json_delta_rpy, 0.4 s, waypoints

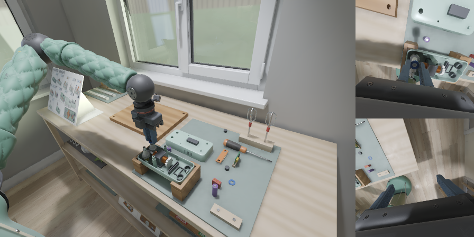R 564 -478 317, 0 0 -100, 0 -100 0, 110. L 555 107 137, 0 0 -100, 10 -100 1, 23. Base. Camera 263 -335 553, 60 59 -54, 67 -74 -7

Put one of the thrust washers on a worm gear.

{"right": {"position": {"x": 0.2, "y": -0.1, "z": -0.2}}, "left": {"position": {"x": 0.6, "y": 0.0, "z": -9.5}, "grip": 0.00}}
